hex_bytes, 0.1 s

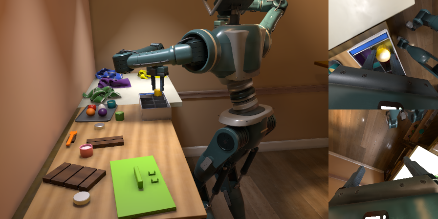R 336 172 1724, 0 100 0, -73 0 -69, 110. L -43 386 1498, 0 100 0, 85 0 -53, 40. Base. Camera 1332, -1 32 95, 100 2 0

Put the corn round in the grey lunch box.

8008008008008008000007FD7FD88A800800800A79800800800
